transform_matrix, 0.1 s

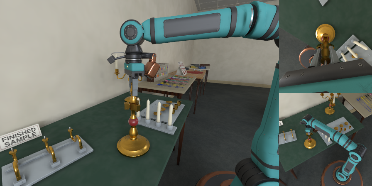R 463 391 264, 0 0 -100, 96 -27 0, 26. Base. Camera 35 679 411, 77 -58 -28, -60 -80 1
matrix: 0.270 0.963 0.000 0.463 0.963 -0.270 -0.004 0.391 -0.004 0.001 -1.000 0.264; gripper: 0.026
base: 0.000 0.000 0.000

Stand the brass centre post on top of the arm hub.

matrix: 0.275 0.961 0.000 0.462 0.961 -0.275 -0.006 0.391 -0.006 0.001 -1.000 0.265; gripper: 0.000
